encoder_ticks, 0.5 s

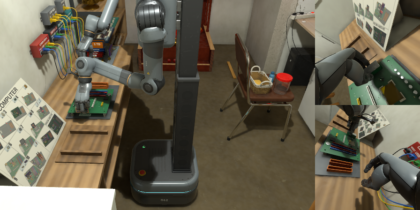R joints 71 80 -109 127 48 -16 25, 452 -151 154, 0 0 -100, 50 87 0, 11, tips 17 27 124, 25 65 125, 6 44 75, -13 40 67. L joints -7 3 -29 104 -27 -106 107, 413 189 64, -1 -16 -99, -9 -98 16, 18, tips 17 -28 123, 25 -63 124, 6 -62 124, -14 -43 56. Torso joints 762. Base. Camera 34 1249 872, 1 -80 -60, -100 0 0
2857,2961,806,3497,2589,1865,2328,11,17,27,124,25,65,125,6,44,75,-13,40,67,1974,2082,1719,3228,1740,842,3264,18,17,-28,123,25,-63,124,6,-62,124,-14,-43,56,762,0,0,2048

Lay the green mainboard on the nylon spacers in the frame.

2856,2962,807,3497,2587,1865,2328,11,17,27,124,25,65,125,6,44,74,-13,41,66,1970,2082,1721,3221,1744,854,3267,3,24,-72,101,23,-42,115,6,-42,113,-13,-43,56,762,0,0,2048
